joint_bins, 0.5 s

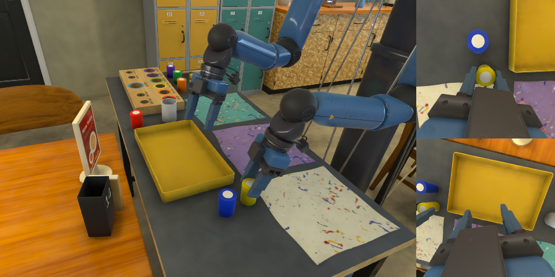R joints -19 15 97 2 -92 -5, 564 -45 132, 31 14 -94, 40 -91 0, 66. L joints -6 0 101 2 -81 -4, 508 164 52, 33 -6 -94, -18 -98 0, 41. Torso joints 717. Base. Camera 823 573 509, -36 -76 -54, -92 40 5

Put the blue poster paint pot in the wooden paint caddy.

125 129 127 127 129 131 179 137 127 164 131 93 121 94 128 128 128 128
